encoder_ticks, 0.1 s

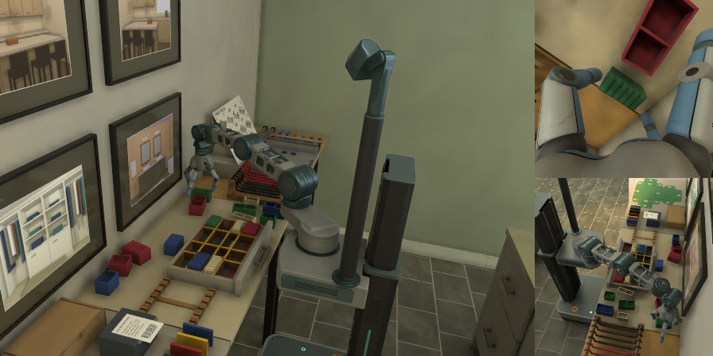R joints 47 -20 69 31 0 79 -23, 661 -369 853, 0 0 -100, 100 -7 0, 100, tips 0 -60 157, 125 0 138, 0 59 158, -124 0 138. Torso joints 561. Base. Camera -83 1344 1749, 22 -88 -41, -96 -28 7
2580,1824,2837,2404,2045,2950,1789,100,0,-60,157,125,0,138,0,59,158,-124,0,138,561,0,0,2048

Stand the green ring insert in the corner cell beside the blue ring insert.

2582,1821,2837,2407,2046,2947,1789,100,0,-60,157,125,0,138,0,59,158,-124,0,138,561,0,0,2048
